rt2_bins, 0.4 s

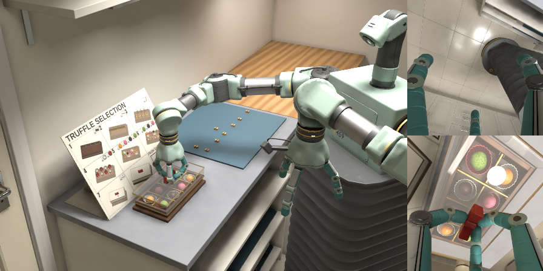R 564 -289 921, -2 1 -100, -58 81 2, 14, tips 0 -22 132, 8 7 132, -10 7 132. L 409 193 1158, 0 0 -100, 0 -100 0, 142, tips 0 82 147, 71 -41 147, -71 -41 147. Base. Camera 946 860 1786, -34 -79 -50, -92 40 0

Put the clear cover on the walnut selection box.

0 128 129 126 129 128 128 255 128 128 128 128 128 128 128 128 128 128 128 128 128 128 128 0 128 128 128 128 128 128 128 128 128 128 128 128
